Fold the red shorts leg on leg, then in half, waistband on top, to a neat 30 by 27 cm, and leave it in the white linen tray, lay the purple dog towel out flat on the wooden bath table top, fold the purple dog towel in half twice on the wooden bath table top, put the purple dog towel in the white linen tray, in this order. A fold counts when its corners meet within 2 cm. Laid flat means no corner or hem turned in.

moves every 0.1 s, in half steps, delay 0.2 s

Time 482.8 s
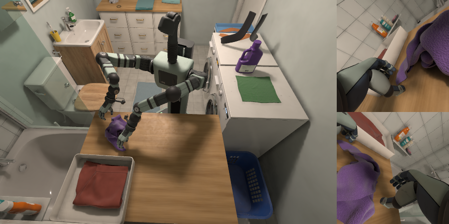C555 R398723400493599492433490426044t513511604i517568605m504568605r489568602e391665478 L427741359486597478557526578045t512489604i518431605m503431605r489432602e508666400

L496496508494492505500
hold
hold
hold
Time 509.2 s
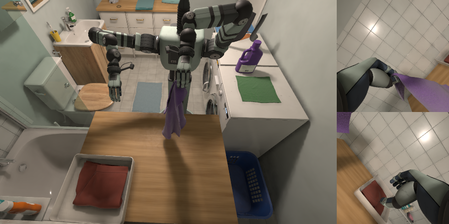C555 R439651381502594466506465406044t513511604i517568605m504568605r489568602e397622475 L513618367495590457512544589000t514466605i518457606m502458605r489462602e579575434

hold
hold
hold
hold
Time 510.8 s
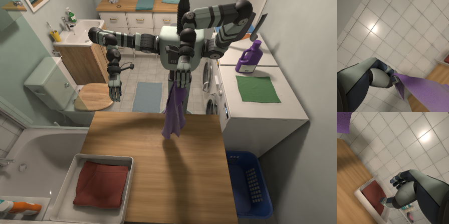C555 R439651381502594466506465406044t513511604i517568605m504568605r489568602e397622475 L513618367495590457512544589000t514466605i518457606m502458605r489462602e579575434

hold
hold
hold
hold
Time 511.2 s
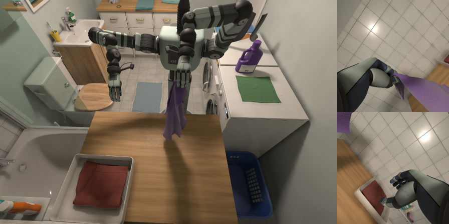C555 R439651381502594466506465406044t513511604i517568605m504568605r489568602e397622475 L513618367495590457512544589000t514466605i518457606m502458605r489462602e579575434

R506496501502498498500 L504498501500504500500
R512492498503498495500 L506496501500508500500
R518486495505496491500 L508494501500510500500
R521482495506494489500 L508490501500514502500i496528483
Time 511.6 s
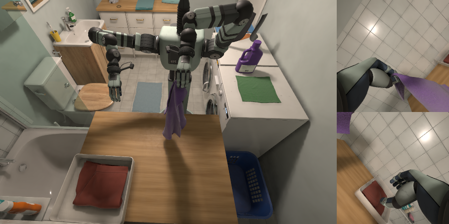C555 R439651381504594466506466406044t513511604i517568605m504568605r489568602e397622475 L513618367494590457514544589000t514466605i518457606m502458605r489462602e580576434

R523482495508494487500 L510490499500518502500
R527480492508494485500 L510490499500522500500
R529480490508492483500 L510490499500522500500
R527480490510492482500 L508490499500522500500
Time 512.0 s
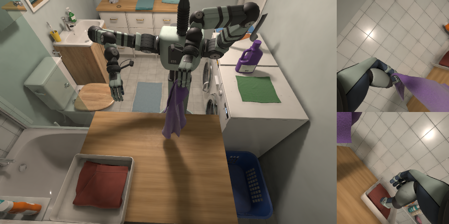C555 R445647379515595473507471404044t513511604i517568605m504568605r489568602e399618472 L514616366488590458526544586000t514466605i519457606m502459605r489462602e589578433

R527480492510492482500 L508488499500522500500
R527480492510492482500 L510488499500522500500
R527478492510492484500 L510488499500522502500
R527478492508494485500 L510490499500522502500
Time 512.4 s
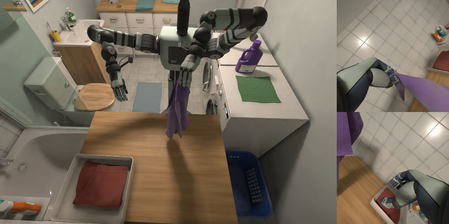C555 R451643377529594481510477403044t513511604i517568605m504568605r489568602e401615468 L515614365481590461540543581000t514465605i519457606m502459605r489462602e598582431

R529480492508494483500 L510488499500522500500
R529480492510492482500 L508488499500524500500
R527480492510492482500 L508490499500524500500
R527480492510492482500 L508490499500522500500
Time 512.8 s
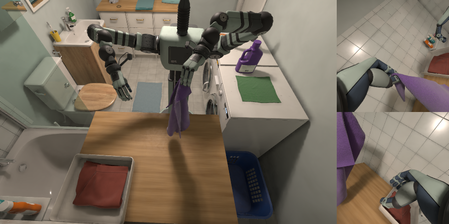C555 R457638375542590490513483402044t513511604i517568605m504568605r489568602e403613464 L516612365474590465554543572000t514465604i519457606m502459605r489462602e605586430

R527480492508492485500 L508490499500522502500
R527480490508494485500 L508490499500522502500
R527480490510494482500 L510488499500522500500
R529480492510492482500 L508488499500522500500
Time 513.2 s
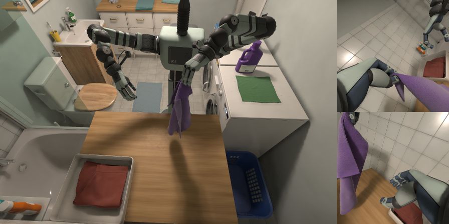C555 R463634373553585499517488402044t513511604i517568605m504568605r489568602e405611460 L518610364468590470565544562000t514465604i519457606m502459605r489462602e609590428

R527480492508492483500 L508490499500522500500
R527480492510492482500 L508490499500522500500
R527480492510492482500 L506488499500522500500
R527482492508494483500 L506490497500522500500
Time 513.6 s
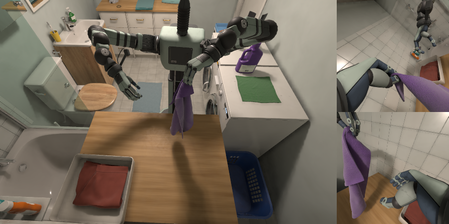C555 R469629371564577508522493403044t513511604i517568605m504568605r489568602e408610455 L519608363464590475575543550000t514465604i519457606m502459605r489462602e611592427

R527482492508494483500 L508490497500522500500
R527482492510492484500 L508488499500522502500
R527480492510492484500 L506490499500522502500
R529480492510492482500 L506490499500522500500
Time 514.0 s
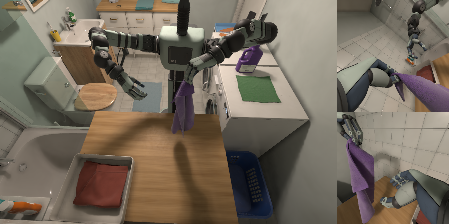C555 R475625369572567517527496404044t513511604i517568605m504568605r489568602e410610449 L520606362460590482582544537000t514465604i519457606m502459605r489462602e610594425

R525482492508494485500 L506490499500520500500
R520486495506494487500 L506490499500518500500
R516490498505496489500 L504494501500514500500
R512492498503498493500 L502494502500508500500
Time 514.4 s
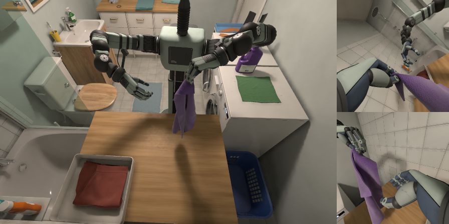C555 R481621367578557526532500405044t513511604i517568605m504568605r489568602e413611445 L521604361458590488587544524000t514465604i519457606m503459605r489462602e608595422

R506494501 L501496504500504500500
L501498504
hold
hold
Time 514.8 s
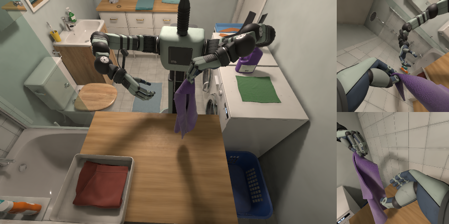C555 R482620366579555527533500405044t513511604i517568605m504568605r489568602e414612443 L521603361457590490588544521000t514465604i519456606m503459605r489462602e608595422

hold
hold
hold
hold
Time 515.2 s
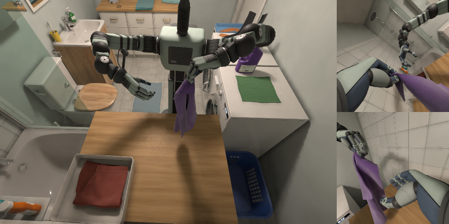C555 R482620366579555527533500405044t513511604i517568605m504568605r489568602e414612443 L521603361457590490587544521000t514465604i519456606m503459605r489462602e607595422

hold
hold
hold
R501500506 L501500504
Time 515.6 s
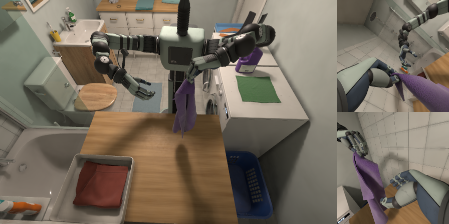C555 R482620366579555527533500405044t513511604i517568605m504568605r489568602e414612443 L521603361457590490587544521000t514465604i519456606m503459605r489462602e607595422

hold
hold
L501498504
hold
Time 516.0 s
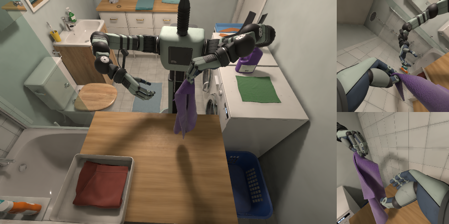C555 R482620366579555527533500405044t513511604i517568605m504568605r489568602e413612444 L521603361457590490587544521000t514465604i519456606m503459605r489462602e608595422

hold
hold
hold
hold
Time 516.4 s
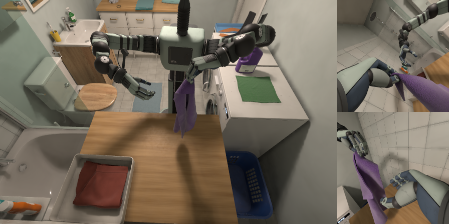C555 R482620366579555527533500405044t513511604i517568605m504568605r489568602e413612444 L521603361457590490587544521000t514465604i519456606m503459605r489462602e608595422

hold
hold
hold
hold
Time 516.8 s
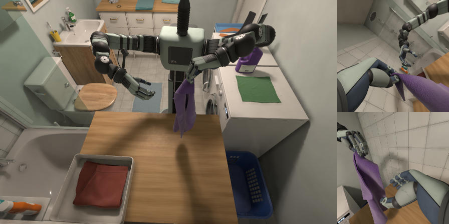C555 R482620366579555527533500405044t513511604i517568605m504568605r489568602e413612444 L521603361457590490587544521000t514465604i519456606m503459605r489462602e608595422

hold
hold
hold
hold
